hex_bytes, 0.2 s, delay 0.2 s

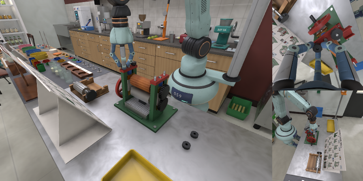R -58 194 536, 1 100 0, 92 -1 -38, 22, tips 0 -19 147, 16 10 146, -16 11 147. Base. Camera 424, -1 52 85, 100 1 0

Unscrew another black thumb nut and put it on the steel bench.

7FE8077FA7FB802D50C108007D380284281C8047C581A7FF800800800
